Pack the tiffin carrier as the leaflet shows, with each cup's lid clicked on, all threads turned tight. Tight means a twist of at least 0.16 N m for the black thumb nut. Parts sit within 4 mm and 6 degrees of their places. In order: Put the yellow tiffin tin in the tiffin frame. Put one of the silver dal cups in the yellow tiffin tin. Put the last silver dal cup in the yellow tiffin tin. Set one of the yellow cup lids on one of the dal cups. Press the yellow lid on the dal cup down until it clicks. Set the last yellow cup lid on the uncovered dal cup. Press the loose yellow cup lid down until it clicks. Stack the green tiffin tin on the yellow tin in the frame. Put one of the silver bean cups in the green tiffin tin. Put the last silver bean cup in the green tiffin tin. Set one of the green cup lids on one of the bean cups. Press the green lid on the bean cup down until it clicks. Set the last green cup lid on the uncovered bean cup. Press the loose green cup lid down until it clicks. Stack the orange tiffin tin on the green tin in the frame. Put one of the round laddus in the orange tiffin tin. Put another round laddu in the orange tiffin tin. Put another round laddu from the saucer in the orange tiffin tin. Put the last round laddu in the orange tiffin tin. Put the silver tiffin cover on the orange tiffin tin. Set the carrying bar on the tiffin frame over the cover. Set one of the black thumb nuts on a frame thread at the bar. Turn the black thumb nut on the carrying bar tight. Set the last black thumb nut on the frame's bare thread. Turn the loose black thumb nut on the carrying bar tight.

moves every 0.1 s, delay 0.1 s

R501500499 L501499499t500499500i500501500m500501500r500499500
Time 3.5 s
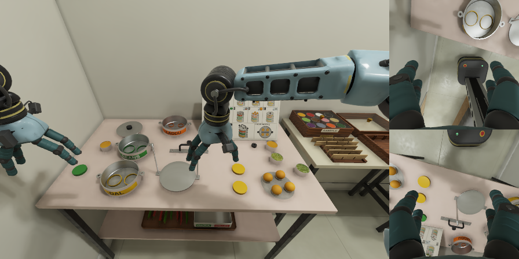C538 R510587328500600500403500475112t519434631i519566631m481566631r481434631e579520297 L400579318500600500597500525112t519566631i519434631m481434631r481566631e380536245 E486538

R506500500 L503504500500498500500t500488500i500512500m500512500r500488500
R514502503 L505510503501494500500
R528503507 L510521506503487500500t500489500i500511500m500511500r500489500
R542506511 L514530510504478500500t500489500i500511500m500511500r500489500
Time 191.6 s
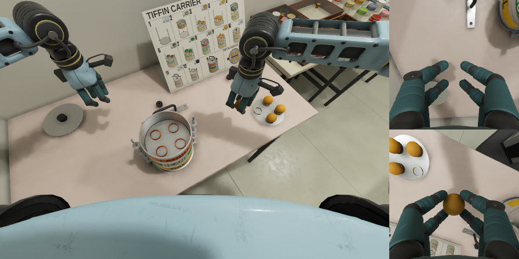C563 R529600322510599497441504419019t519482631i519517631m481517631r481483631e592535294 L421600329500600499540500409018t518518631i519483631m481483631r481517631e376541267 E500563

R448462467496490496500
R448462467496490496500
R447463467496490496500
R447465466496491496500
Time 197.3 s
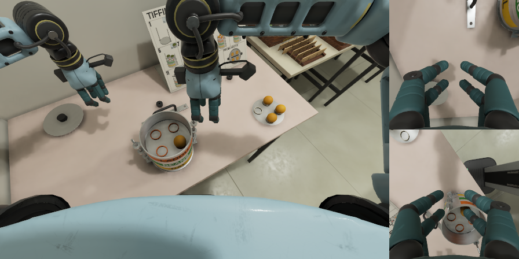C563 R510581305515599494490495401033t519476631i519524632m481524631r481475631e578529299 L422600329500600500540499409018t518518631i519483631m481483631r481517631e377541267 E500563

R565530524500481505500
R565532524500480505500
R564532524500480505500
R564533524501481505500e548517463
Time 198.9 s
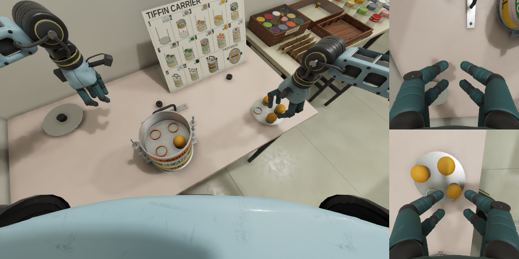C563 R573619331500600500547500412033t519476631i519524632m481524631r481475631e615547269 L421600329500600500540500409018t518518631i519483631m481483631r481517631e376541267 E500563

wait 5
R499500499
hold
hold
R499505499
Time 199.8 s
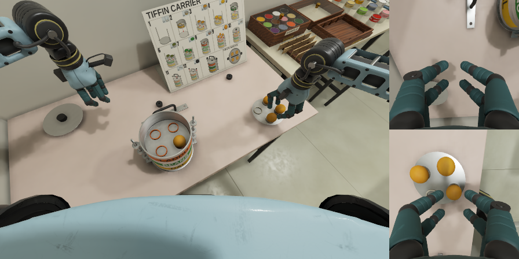C563 R573619331500600500547500412033t519476631i519524632m481524631r481475631e615547269 L421600329500600500540500409018t518518631i519483631m481483631r481517631e376541267 E500563

R498512499
R498520499
R498525498
R499526499500500500500e496505506
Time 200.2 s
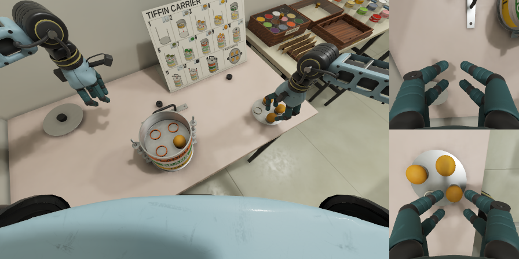C563 R572623331500600500547500412033t519476631i519524632m481524631r481475631e615548270 L421600329500600500540500409018t518518631i519483631m481483631r481517631e376541267 E500563

R500524498e496504506
R500519499
R500514499
R500509499
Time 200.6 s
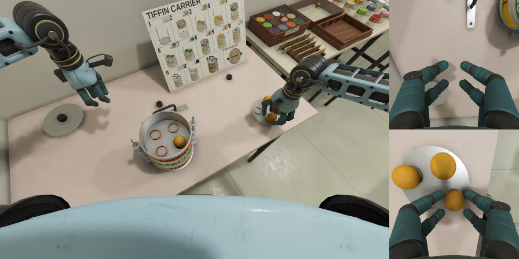C563 R572632331500600500547500412033t519476631i519524632m481524631r481475631e614551272 L421600329500600500540500409018t518518631i519483631m481483631r481517631e376541267 E500563

R500504499
hold
Rt500505500i500494500m500495500r500506500
hold
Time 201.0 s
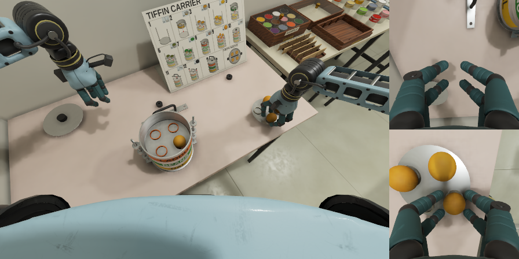C563 R572633331500600500547500412031t519477631i519524632m481524631r481476631e614551272 L421600329500600500540500409018t518518631i519483631m481483631r481517631e376541267 E500563

Rt500505500i500494500m500495500r500506500
Rt500505500i500494500m500495500r500506500
Rt500505500i500493500m500495500r500506500
Rt500501500i500498499m500495500r500501500
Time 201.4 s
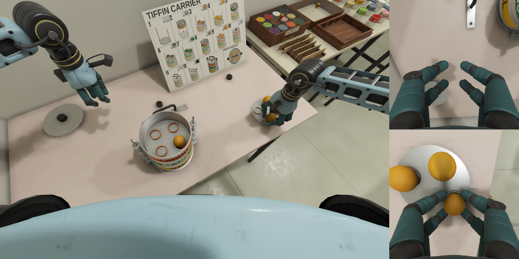C563 R572633331500600500547500412020t519482631i519518632m481518631r481482632e614551272 L421600329500600500540500409018t518518631i519483631m481483631r481517631e376541267 E500563

Rt500502499i500494498m500496499r500504498
Rt500504498i500493497m500495498r500506497
Rm500496498
Rr500506498
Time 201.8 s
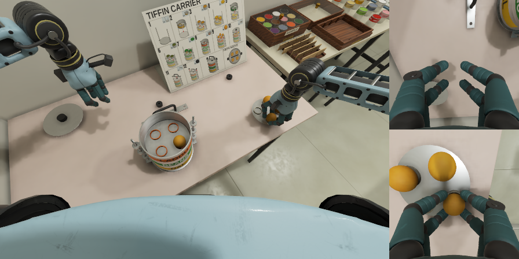C563 R572633331500600500547500412018t519483631i519517632m481517631r481483631e614551272 L421600329500600500540500409018t518518631i519483631m481483631r481517631e376541267 E500563

hold
hold
R500491499
R499482499
R492474497500497501500
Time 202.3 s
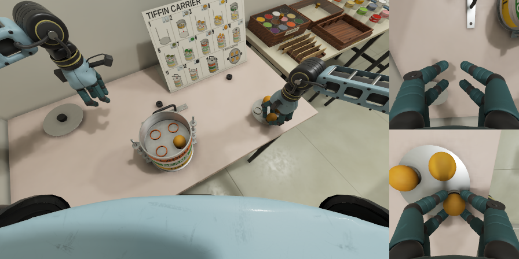C563 R572631331500600500547500412018t519483631i519517632m481517631r481483631e614550272 L421600329500600500540500409018t518518631i519483631m481483631r481517631e376541267 E500563

R482471494500493501500
R468469490501486501500
R456467487501480502500
R446465485502474503500
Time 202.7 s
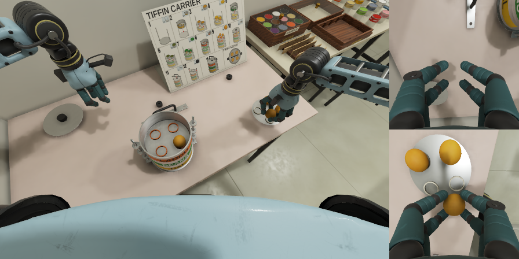C563 R563621328499600501558502419018t519483631i519517632m481518631r481483631e614548272 L421600329500600500540500409018t518518631i519483631m481483631r481517631e376541267 E500563

R441464483502469503500
R439464482502465503500e483489524
R438465482503462503500e480488526
R438465482503460504500e478487526
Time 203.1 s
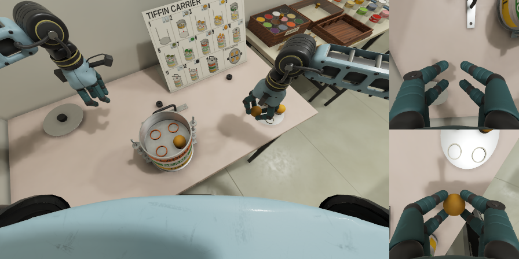C563 R544610323495600503584505445018t519483631i519517632m481517631r481483631e609545279 L421600329500600500540500409018t518518631i519483631m481483631r481517631e376541267 E500563

R438466482504458504500e475487527
R438466481505457504500
R438466481506456504500
R438465481507455503500
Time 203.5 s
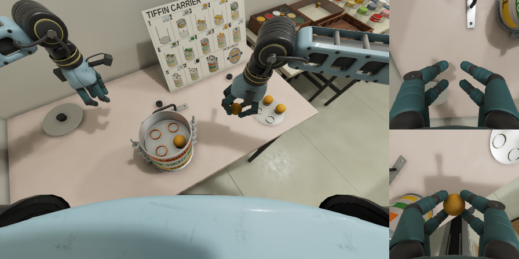C563 R523598318490599504599510490018t519483631i519517632m481517631r481483631e600540288 L421600329500600500540500409018t518518631i519483631m481483631r481517631e376541267 E500563

R438465482507455503500
R438465482508455503500
R438466482508456503500
R437467481508457503500
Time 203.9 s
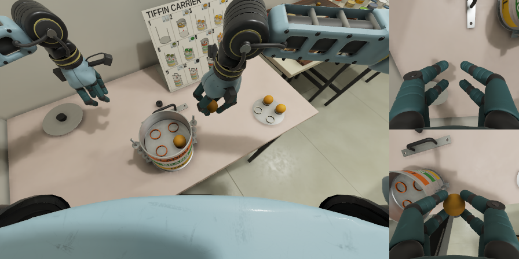C563 R506588313486599506593511535018t519483631i519517632m481517631r481483631e591536295 L421600329500600500540500409018t518518631i519483631m481483631r481517631e377541267 E500563

R437469481509459503500
R436474481509462502500
R436481481509466502500
R441494483507471502500e448492508
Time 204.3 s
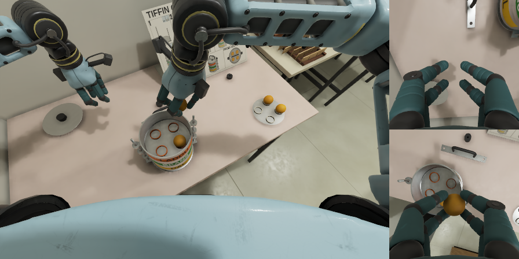C563 R482578306480598508564506576018t519483631i519517631m481517631r481483631e569531302 L422600329500600500540500409018t518518631i519483631m481483631r481517631e377541267 E500563

R450508485506475502500e456501506
R464524489506479502500e468508504
R476536492505483502500
R487539496504488501500
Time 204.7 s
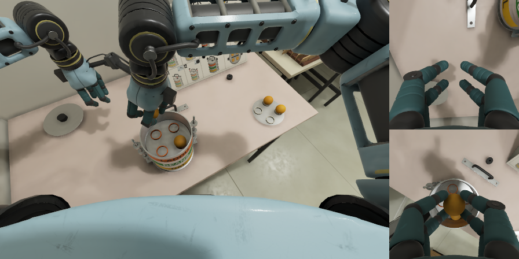C563 R468584302477597509542502591018t519483631i519517631m481517631r481483631e557533304 L422600329500600500540500409018t518518631i519483631m481483631r481517631e377541267 E500563

R495534498502493501500
R499523499
hold
hold
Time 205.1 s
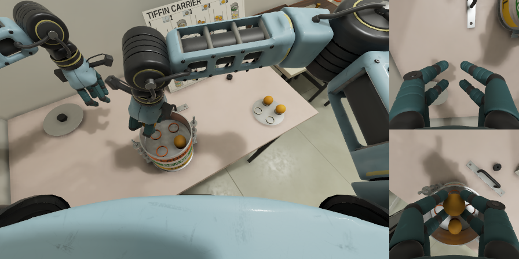C563 R466593302476597509536500593018t519483631i519517631m481517631r481483631e555537304 L422600329500600500540500409018t518518631i519483631m481483631r481517631e377541267 E500563

hold
hold
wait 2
R502499499t500502500m500495498r500505499
hold
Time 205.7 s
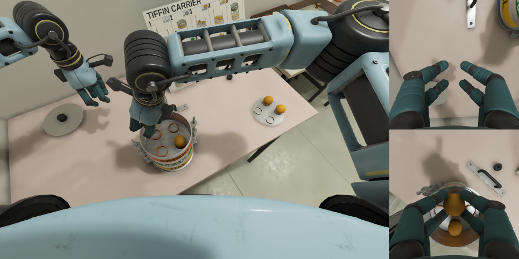C563 R466593302476597509536500593018t519483631i519517631m481517631r481483631e556537304 L422600329500600500540499409018t518518631i519483631m481483631r481517631e377541267 E500563

R502499499
hold
hold
R502506500
R502513500
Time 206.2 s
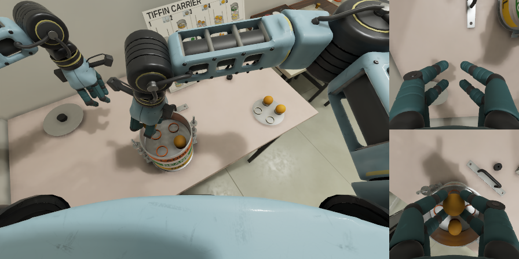C563 R466593302476597509536500593019t519482631i519517631m481517630r481483631e556537304 L422600329500600500540500409018t518518631i519483631m481483631r481517631e377541267 E500563

R502522500
R502527500
R502527499501499500500
R502525499
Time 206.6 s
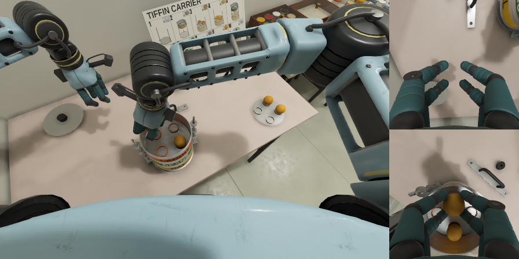C563 R467600302476597509536500593019t519482631i519517631m481517630r481483631e556541305 L422600329500600500540500409018t518518631i519483631m481483631r481517631e377541267 E500563

R501520499
R501515499
R501509499
Ri500496499m500497499r500504499
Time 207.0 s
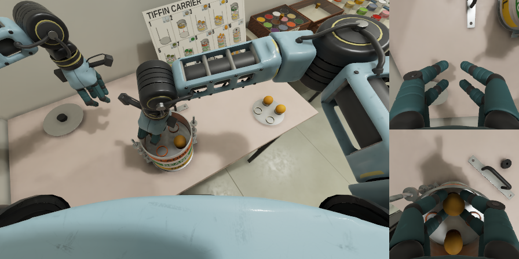C563 R467607302476597509536500593019t519482631i519517631m481517630r481483631e555543305 L422600329500600500540500409018t518518631i519483631m481483631r481517631e377541267 E500563

Rt500501500i500499500m500499500r500501500
Rt500499500i500501500m500501500r500499500
Rt500497500i500503500m500503500r500497500
Rt500496500i500504500m500504500r500496500
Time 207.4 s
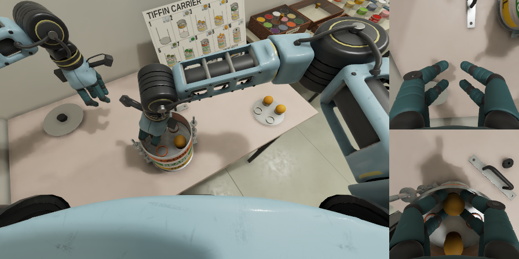C563 R467608302476597509536500593021t519481632i519518632m481518631r481481632e555544305 L422600329500600500540500409018t518518631i519483631m481483631r481517631e377541267 E500563

hold
Ri500503500m500501500
hold
Ri500502500 L501499499
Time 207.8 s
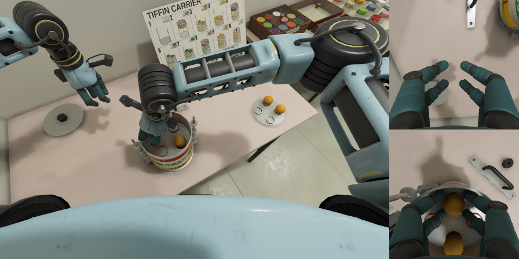C563 R467607302476597510536500593028t519478632i519522631m481521631r481478632e555544305 L422600329500600500540500409018t518518631i519483631m481483631r481517631e377541267 E500563

Ri500502500
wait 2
R501491499
R501482499t500497500i500503500m500503500r500497500
R501470499499502500500
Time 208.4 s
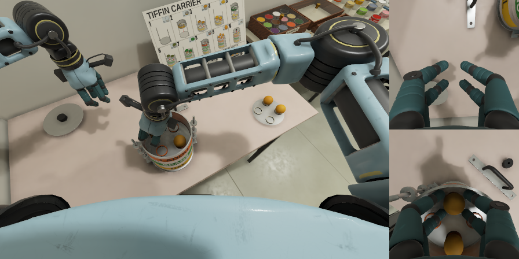C563 R467606302476597510536500593029t519478632i519523631m481521631r481478632e556543305 L422600329500600500540499409018t518518631i519483631m481483631r481517631e377541267 E500563

R503464501499504501500i500501499m500503500r500498499
R511466507498509501500
R521473515496514501500t500500499
R534483525494522500500
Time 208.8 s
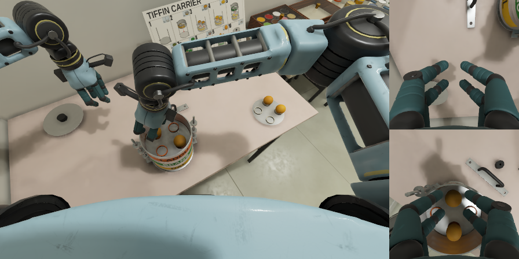C563 R468597303476597510539501592033t519475632i519524631m481524631r481476631e557539304 L422600329500600500540499409018t518518631i519483631m481483631r481517631e377541267 E500563

R544492533492530500500
R550499538491537500500
R552504540490541500500
R551507539490544500500
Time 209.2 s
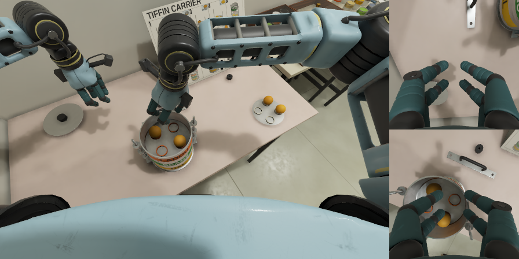C563 R482593315478597508569509572033t519475631i519524631m481524631r481476631e572539302 L422600329500600500540499409018t518518631i519483631m481483631r481517631e377541267 E500563

R550509537490545500500
R548510533490546500500
R548510531490546499500
R547510527491546499500
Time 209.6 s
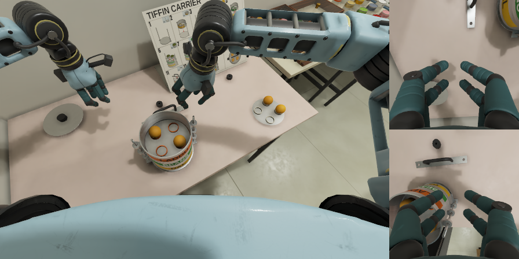C563 R496596325481598507593515534033t519475631i519524631m481524631r481476631e580540300 L422600329500600500540500409018t518518631i519483631m481483631r481517631e377541267 E500563

R547510525492546499500
R548510522492546499500e522501489
R548510520493546499500e522500488
R549510517493546498500
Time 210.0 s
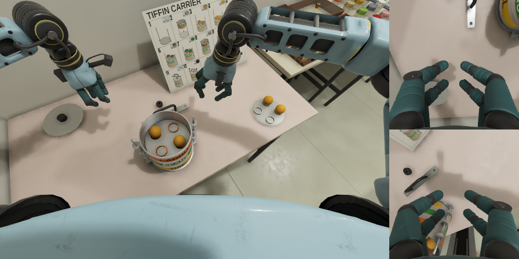C563 R513600335486599505596515475033t519475631i519524631m481524631r481476631e590542296 L421600329500600500540500409018t518518631i519483631m481483631r481517631e377541267 E500563

R549510515493546498500
R550509512494546498500
R551509510494546498500
R553510507495546498500
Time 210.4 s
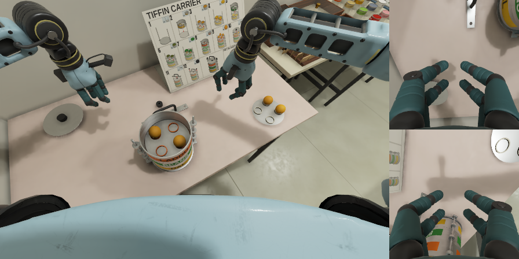C563 R529603340490599504570510430033t519475631i519524631m481524631r481476631e597543291 L421600329500600500540499409018t518518631i519483631m481483631r481517631e376541267 E500563

R554510505495546498500
R556511502496546497500
R558511500496546497500
R561511499496546497500
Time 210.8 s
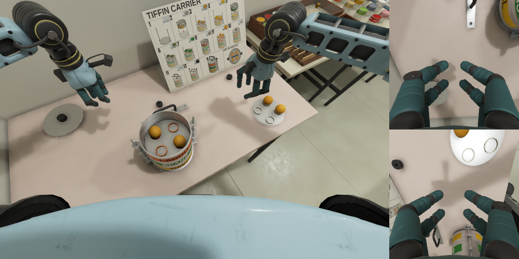C563 R547606342493600503526504403033t519475631i519524631m481524631r481476631e604544284 L421600329500600500540500409018t518518631i519483631m481483631r481517631e376541267 E500563

R563512498497546497500e521501477
R566513497497544497500e519501478
R565515497498540497500e517501478
R559516497498533497500
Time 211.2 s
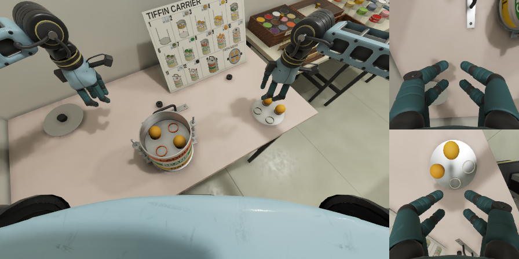C563 R567611342497600501475500403033t519475631i519524631m481524631r481476631e611545276 L421600329500600500540500409018t518518631i519483631m481483631r481517631e376541267 E500563

R548516498499525498500
R532518498499516498500
R518519498500509499500
R507514498500504499500
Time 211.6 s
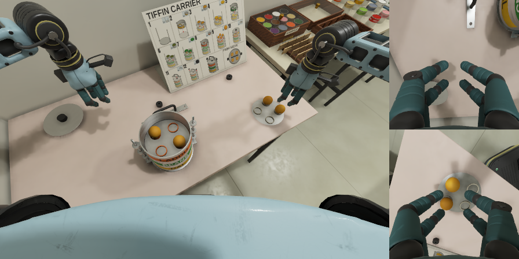C563 R582617342499600500449500414033t519475631i519524631m481524631r481476631e613546273 L421600329500600500540500409018t518518631i519483631m481483631r481517631e376541267 E500563

R503508499
hold
R500500499
hold
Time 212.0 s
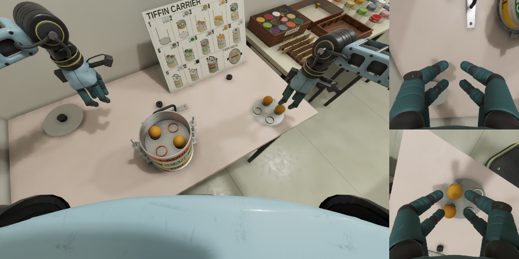C563 R584620341500600500447500415033t519475631i519524631m481524631r481476631e613547273 L421600329500600500540500409018t518518631i519483631m481483631r481517631e376541267 E500563

hold
hold
hold
R498499499
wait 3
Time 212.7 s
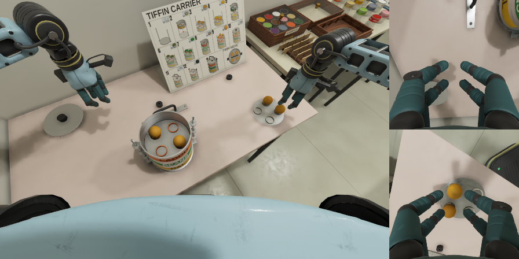C563 R583619341500600500447500415033t519475631i519524631m481524631r481476631e613547273 L421600329500600500540500409018t518518631i519483631m481483631r481517631e376541267 E500563

hold
R500506499
R499513499
R499521498
R499525499
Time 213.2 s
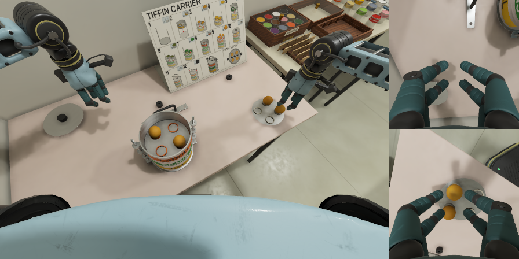C563 R583623341500600500447500415033t519475631i519524631m481524631r481476631e613548274 L421600329500600500540500409018t518518631i519483631m481483631r481517631e376541267 E500563

R500526498
R500523499
R500519499
R500514499
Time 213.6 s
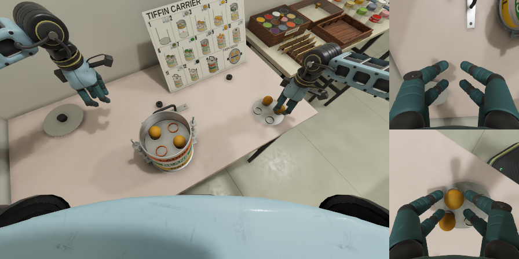C563 R583631341500600500448500415033t519475631i519524631m481524631r481476631e612551275 L421600329500600500540500409018t518518631i519483631m481483631r481517631e376541267 E500563

R500509499
hold
hold
Rt500504500i500496500m500496500r500504500
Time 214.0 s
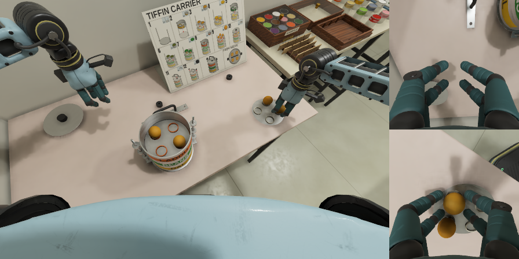C563 R583633341500600500448500415033t519475631i519524631m481524631r481476631e611551275 L421600329500600500540500409018t518518631i519483631m481483631r481517631e376541267 E500563

hold
Rt500504500m500496500r500504500
Rt500504500i500496500m500496500r500504500
Rt500504500m500496500r500504500
Rt500504500i500496500m500496500r500504500
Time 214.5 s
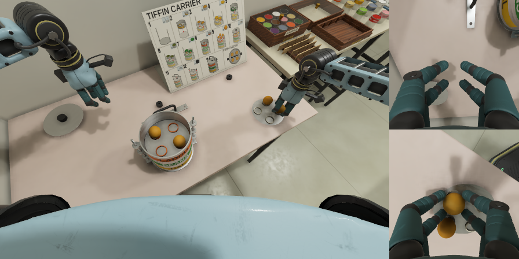C563 R583633341500600500447500415023t519480631i519520631m481519631r481480631e611551275 L421600329500600500540500409018t518518631i519483631m481483631r481517631e376541267 E500563

Rt500499500i500496500m500496500r500504500
Ri500501500m500501500r500504500
Rt500503499i500497499m500497499r500503499
Ri500496498m500495498r500504498
